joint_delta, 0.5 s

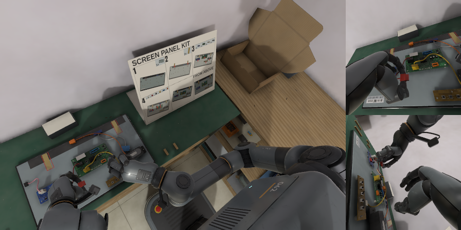R joints 19 12 -76 110 -49 -55 37, 409 189 111, 76 13 -63, 34 75 57, 42, tips 16 18 124, 26 76 124, 6 76 125, -13 41 66. L joints -29 61 6 140 39 -68 61, 414 334 65, -4 -26 -97, -93 -35 13, 5, tips 16 -31 107, 25 -59 109, 6 -45 63, -14 -43 56. Torso joints 618. Base. Camera 280 196 733, 27 -38 -89, -54 -82 18

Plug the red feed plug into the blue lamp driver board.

R500500500500500500500499i500499501m500500500r500500500 L468540552474616611262495t502492497i499508496m500500500r500500500
